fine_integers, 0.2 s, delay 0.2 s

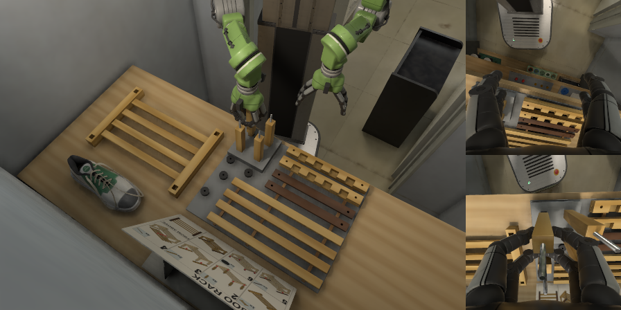R 352 -61 150, 1 0 -100, 28 96 0, 18, tips 18 -17 146, 18 17 146, -18 6 142, -18 -6 142. L 220 155 139, 0 0 -100, 0 100 0, 126, tips 18 74 147, 18 -74 147, -18 -74 147, -18 74 147. Base. Camera 953 109 1024, -46 -18 -87, -29 96 -4
35227,-6080,14973,4444,31008,35,1814,1843,-1666,14559,1842,1748,14551,-1842,574,14166,-1842,-563,14166,22027,15462,13882,52,31377,43,12610,1842,7400,14657,1842,-7406,14655,-1842,-7407,14654,-1842,7408,14653,0,0,0

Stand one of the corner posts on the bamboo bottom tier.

38222,-12362,17579,4454,31023,8,352,1842,-86,13892,1842,-470,13581,-1842,-331,13654,-1842,419,13711,21996,15454,13891,51,31371,37,12610,1842,7401,14657,1842,-7407,14654,-1842,-7407,14654,-1842,7408,14653,12,0,-1
